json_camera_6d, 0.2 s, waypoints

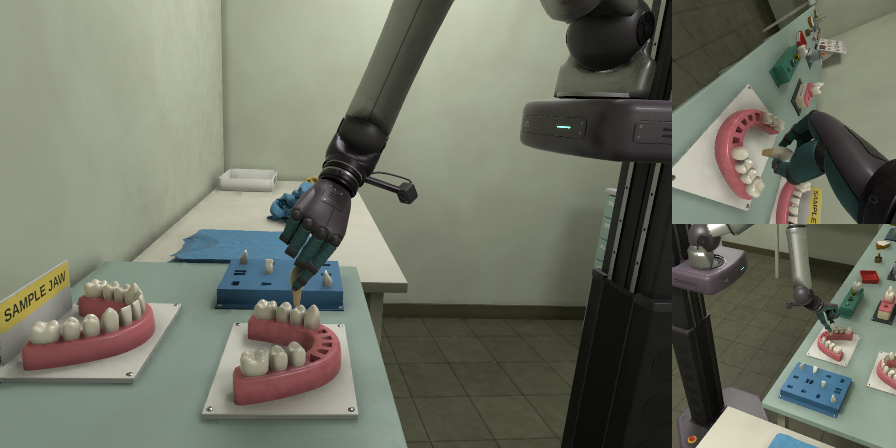R -50 74 645, -51 83 21, 1 25 -97, 9, tips 15 29 124, 16 62 126, 6 45 63, -10 43 56, -22 41 51. Base. Camera 352, 4 -97 -24
{"arm": {"position": [-0.050, 0.074, 0.645], "rotation": [0.861, 0.490, 0.138, 0.012, 0.251, -0.968], "gripper": 0.009, "thumb": [0.015, 0.029, 0.124], "index": [0.016, 0.062, 0.126], "middle": [0.006, 0.045, 0.063], "ring": [-0.010, 0.043, 0.056], "little": [-0.022, 0.041, 0.051]}, "base": [0.000, 0.000, 0.000]}

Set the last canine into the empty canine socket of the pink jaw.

{"arm": {"position": [-0.040, 0.082, 0.619], "rotation": [0.838, 0.438, 0.326, 0.237, 0.246, -0.940], "gripper": 0.000, "thumb": [0.016, 0.038, 0.122], "index": [0.017, 0.053, 0.123], "middle": [0.006, 0.045, 0.063], "ring": [-0.010, 0.042, 0.057], "little": [-0.021, 0.041, 0.052]}, "base": [0.000, 0.000, 0.000]}
